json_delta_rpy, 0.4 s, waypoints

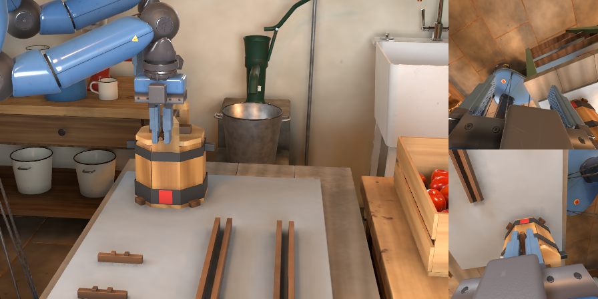R 384 -264 180, 0 0 -100, -83 56 0, 13. L 545 157 203, 0 0 -100, 34 -94 0, 94. Base. Camera -122 -1425 603, 46 82 -34, 88 -48 1

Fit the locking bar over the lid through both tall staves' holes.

{"right": {"position": {"x": 9.6, "y": 15.3, "z": -0.7}, "rotation": {"roll": 0.1, "pitch": -0.2, "yaw": -0.5}, "grip": 0.00}, "left": {"position": {"x": 0.2, "y": 0.3, "z": -0.5}, "rotation": {"roll": -0.2, "pitch": -0.4, "yaw": -0.4}}}
